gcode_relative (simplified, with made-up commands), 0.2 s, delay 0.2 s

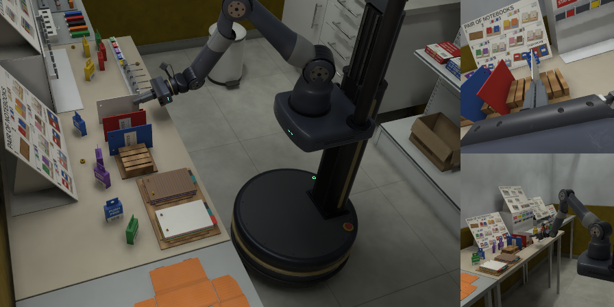R 674 -182 83, 97 1 -25, 1 -100 0, 1. Base. Camera 961 1247 1182, -31 -66 -68, -93 37 7

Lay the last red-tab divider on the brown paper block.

G91 G1 X-15.2 Y0.5 Z18.4 A0.0 B0.0 C0.0 S0.2
